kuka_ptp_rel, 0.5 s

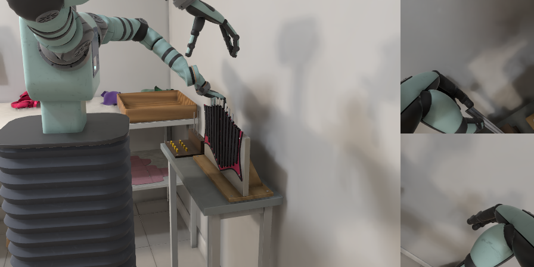R joints 134 113 -108 133 -114 85 -159, 359 -334 483, 0 0 -100, 100 0 0, 81, tips 13 -10 103, 18 89 104, 3 90 105. L joints 64 76 -95 95 39 -35 106, 521 380 151, 11 -12 -99, -96 -26 -8, 9, tips 13 -24 105, 13 -55 105, 6 -36 62. Torso joints 362. Base. Camera 201 -1249 581, 14 95 -29, 99 -15 0

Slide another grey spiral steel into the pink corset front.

L: PTP_REL {A1 -0.05, A2 -0.15, A3 0.01, A4 -0.14, A5 -0.06, A6 0.00, A7 0.06}
L: GRIP(0.2)
L: SET_thumb({thumb_x 0.0, thumb_y -5.9, thumb_z 0.0})
L: SET_index({index_x 1.1, index_y 5.5, index_z 0.1})
